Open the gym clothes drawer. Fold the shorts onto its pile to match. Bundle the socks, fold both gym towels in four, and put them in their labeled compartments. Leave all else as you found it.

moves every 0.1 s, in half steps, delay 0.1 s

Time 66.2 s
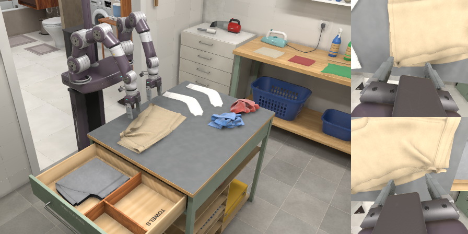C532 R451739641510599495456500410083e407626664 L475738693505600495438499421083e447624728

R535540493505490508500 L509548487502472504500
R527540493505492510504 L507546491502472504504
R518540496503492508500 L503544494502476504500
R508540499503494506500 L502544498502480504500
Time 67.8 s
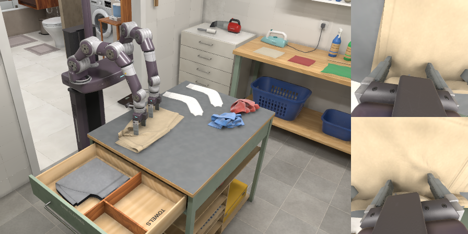C532 R455764640500600499465500406094e421647658 L473764691501600499465500406094e455643715

R455500516 L456500518
R467500513 L467502515
R481502508 L481502510
hold
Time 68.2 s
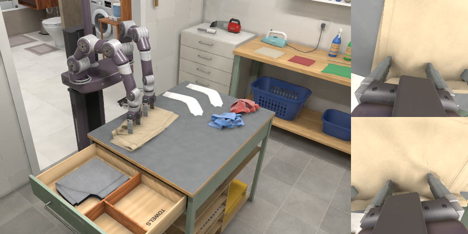C532 R447764643501600499465500406094e418644659 L465764694501600499465500406094e451641715

R494500503
hold
R496500502
hold
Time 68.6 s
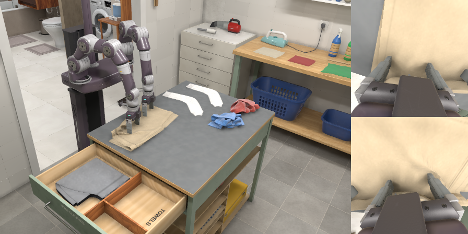C532 R446764644500600499465500406094e418644659 L464764694501600499465500406094e451641715

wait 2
R496496502 L496498502
R496494502 L496494502
R498492502 L496492502
R498490502 L496490502
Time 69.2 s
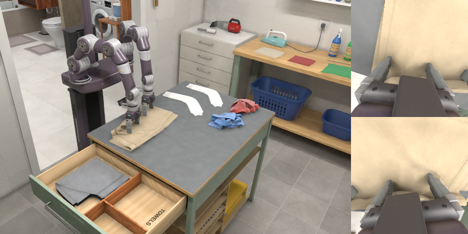C532 R446763644500600500465500406094e418644659 L464764695500600500465500406094e450641715

R494492503 L492494503
R488496505 L488496505
R481500508 L481498508
R473500511 L473498511
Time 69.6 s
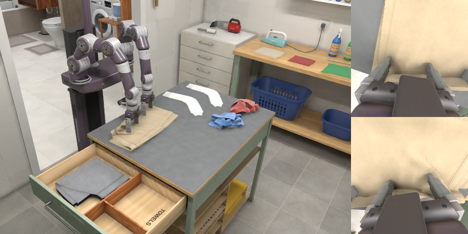C532 R445762644500600500465500406094e417642659 L462763695500600500465500406094e450640716

R467500513 L467500513
R463498514 L463500516
R467498513 L467500513
R475500510 L475498510
